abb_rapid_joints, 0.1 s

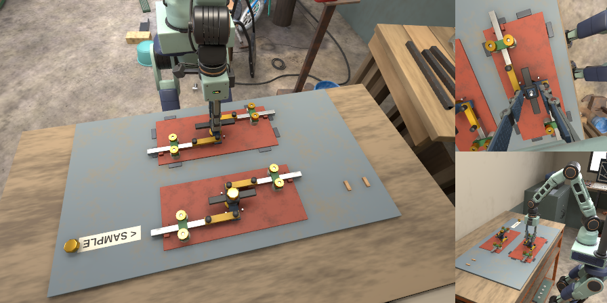R joints -26 25 -25 122 17 37 80, 429 33 90, 0 0 -100, -100 0 0, 41. Torso joints 322. Base. Camera 863 -27 615, -51 12 -85, 20 98 2
MoveAbsJ [-26.1,24.5,-24.6,122.1,16.6,36.6,80.2], vmax, fine, tool0;
g_MoveTo 41.4;
Set_torso [322.2];
Set_base [0.0,0.0,0.0];

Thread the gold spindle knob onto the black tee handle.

MoveAbsJ [-25.0,22.7,-25.7,119.0,13.7,41.3,77.8], vmax, fine, tool0;
Set_base [0.0,0.1,0.0];
